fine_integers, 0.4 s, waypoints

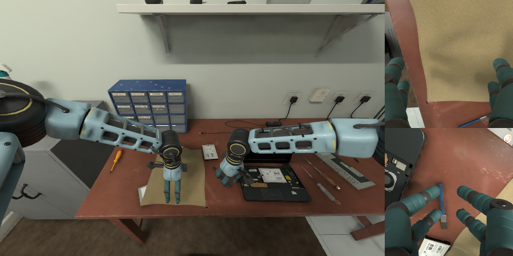R 436 -143 62, 0 0 -100, -50 86 0, 21, tips 19 -19 131, 19 18 131, -19 18 131, -19 -18 131. L 412 72 72, 0 0 -100, 100 -5 0, 112, tips 19 66 131, 19 -66 131, -19 -66 131, -19 66 131. Base. Camera 142 0 581, 77 1 -64, 2 -100 0
43609,-14256,6194,8158,-30318,-45,2111,1857,-1890,13118,1857,1841,13100,-1857,1841,13100,-1857,-1841,13099,41219,7187,7162,-22755,-21631,35,11170,1857,6610,13105,1857,-6608,13104,-1857,-6608,13104,-1857,6612,13102,0,0,0

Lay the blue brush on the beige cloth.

43461,-14267,6261,8164,-30328,-37,2152,1857,-1912,13124,1857,1878,13110,-1857,1878,13110,-1857,-1878,13109,41081,7192,7236,-22762,-21637,24,11170,1856,6610,13105,1857,-6608,13104,-1857,-6608,13104,-1857,6613,13102,3681,-1084,452
